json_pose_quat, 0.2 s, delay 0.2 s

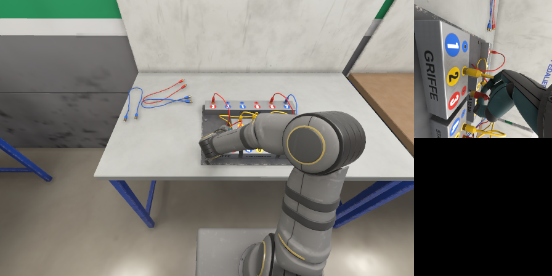R 498 49 81, 22 -70 -68, 97 25 6, 3, tips 13 27 90, 15 47 92, 5 37 53. Base. Head 0 50. Camera 17 159 652, 64 0 -77, 0 -100 0
{"arm": {"position": [0.498, 0.049, 0.081], "rotation": [0.333, 0.568, 0.718, -0.224], "gripper": 0.003, "thumb": [0.013, 0.027, 0.090], "index": [0.015, 0.047, 0.092], "middle": [0.005, 0.037, 0.053]}, "base": [0.000, 0.000, 0.000], "head": [0.001, 0.873]}

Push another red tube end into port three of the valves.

{"arm": {"position": [0.498, 0.050, 0.072], "rotation": [0.332, 0.569, 0.720, -0.221], "gripper": 0.000, "thumb": [0.015, 0.038, 0.085], "index": [0.017, 0.037, 0.085]}}
